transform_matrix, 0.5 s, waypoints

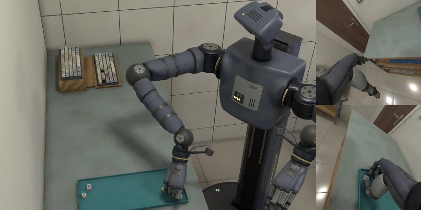R 518 4 12, 0 0 -100, 89 46 0, 8, tips 18 30 106, 18 64 108, 6 43 74, -10 40 66, -21 39 59. L 460 350 223, 0 0 -100, -100 0 0, 96, tips 15 12 123, 21 -106 124, 4 -106 125, -13 -107 122, -28 -104 102. Base. Camera 1396 694 1284, -59 -54 -61, -68 74 1
right matrix: -0.456 0.890 0.003 0.518 0.890 0.456 -0.005 0.004 -0.005 0.001 -1.000 0.012; gripper: 0.008; thumb: 0.018 0.030 0.106; index: 0.018 0.064 0.108; middle: 0.006 0.043 0.074; ring: -0.010 0.040 0.066; little: -0.021 0.039 0.059
left matrix: 0.000 -1.000 0.000 0.460 -1.000 0.000 0.000 0.350 0.000 0.000 -1.000 0.223; gripper: 0.096; thumb: 0.015 0.012 0.123; index: 0.021 -0.106 0.124; middle: 0.004 -0.106 0.125; ring: -0.013 -0.107 0.122; little: -0.028 -0.104 0.102
base: 0.000 0.000 0.000

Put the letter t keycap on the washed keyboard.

right matrix: -0.457 0.890 0.003 0.514 0.890 0.457 -0.005 0.002 -0.006 0.000 -1.000 0.005; gripper: 0.009; index: 0.018 0.064 0.107; middle: 0.006 0.043 0.073; ring: -0.010 0.040 0.065; little: -0.022 0.039 0.059
left matrix: 0.000 -1.000 0.000 0.460 -1.000 0.000 0.000 0.351 0.000 0.000 -1.000 0.223
